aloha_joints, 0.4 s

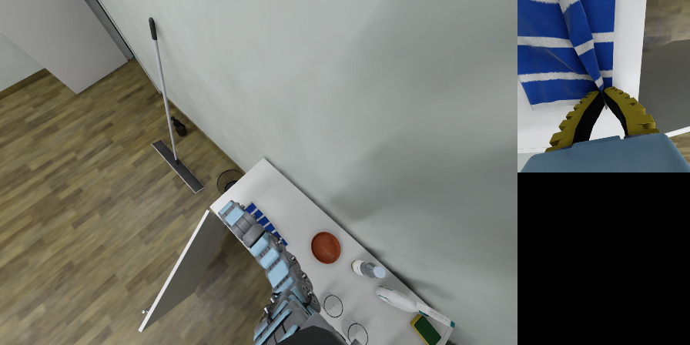R joints -17 -2 11 25 22 -31 -8, 437 34 832, 0 0 -100, -50 87 0, 1. Torso joints 521. Base. Head -25 69. Camera 271 -23 1844, 33 -15 -93, -42 -91 0
[-0.304, -0.043, 0.190, 0.444, 0.381, -0.545, -0.140, 0.01, 0.521, 0.000, 0.000, 0.000, -0.433, 1.200]

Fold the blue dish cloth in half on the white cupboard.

[-0.363, -0.057, 0.172, 0.487, 0.201, -0.594, 0.079, 0.01, 0.521, 0.000, 0.000, 0.000, -0.433, 1.200]
